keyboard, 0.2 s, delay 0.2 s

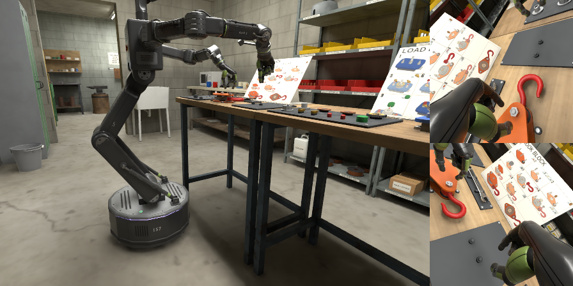R 231 3 1203, 0 100 0, 41 0 91, 14, tips 15 26 124, 15 68 125, 6 44 74, -10 40 66, -21 39 60. L 87 43 1438, -1 100 1, -99 -1 16, 17, tips 15 -24 125, 15 -69 125, 6 -43 75, -10 -40 66, -22 -40 60. Base. Camera 996, 0 26 96, 100 -1 0

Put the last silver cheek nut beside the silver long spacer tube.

L> a14 w45 q1
